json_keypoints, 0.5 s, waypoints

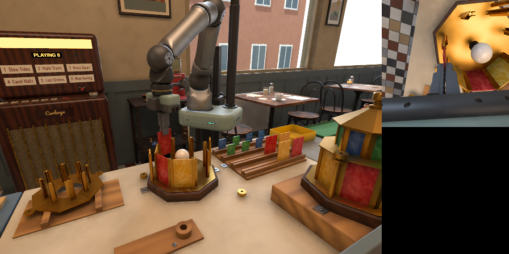R 558 120 146, 0 -1 -100, 24 97 -1, 2. Base. Camera 1059 485 362, -84 -45 -32, -46 89 -2
{"arm": {"points": [557.8, 120.6, 266.0, 555.0, 109.3, 146.1, 560.3, 130.3, 145.9]}, "base": [0.0, 0.0, 0.000]}

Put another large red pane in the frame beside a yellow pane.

{"arm": {"points": [557.6, 120.1, 226.3, 555.2, 109.6, 106.4, 560.1, 129.0, 106.3]}}
